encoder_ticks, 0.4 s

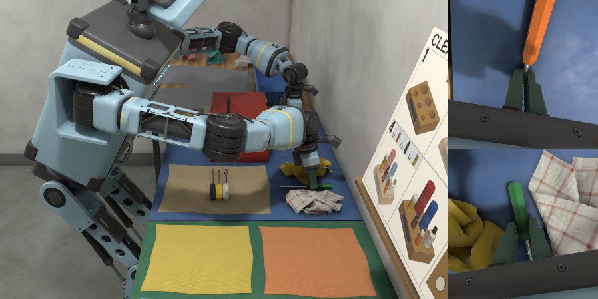R joints 111 11 -96 67 -105 72 -129, 634 -49 24, 22 2 -98, 14 -99 1, 18. L joints 115 51 -104 82 -89 73 42, 565 362 15, -1 -1 -100, 19 -98 1, 5. Torso joints 384. Base. Camera 529 -1213 769, -12 87 -48, 99 14 0
3306,2177,952,2809,856,2866,575,18,3357,2626,864,2982,1032,2881,2526,5,384,0,0,2048

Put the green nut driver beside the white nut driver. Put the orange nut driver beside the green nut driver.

3341,2190,967,2841,875,2903,594,0,3419,2641,859,3015,1054,2923,2531,0,383,0,0,2048
